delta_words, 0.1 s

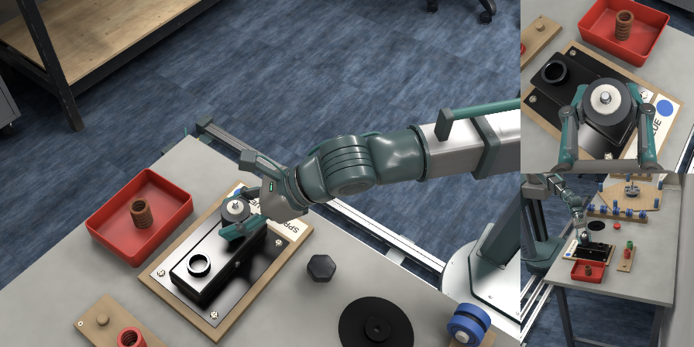R -48 693 458, -75 66 5, 6 0 100, 46. Camera 782, 0 78 62, 100 0 0

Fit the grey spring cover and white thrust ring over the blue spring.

R down 4 tipaway 0 close 11
